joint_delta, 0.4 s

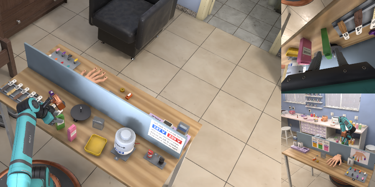R joints -39 -48 141 -37 70 69, 300 34 98, 59 -24 -77, 38 93 0, 44. Base. Camera -483 -758 1583, 61 27 -75, 53 -84 13

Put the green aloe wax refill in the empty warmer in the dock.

R502500502500497500486
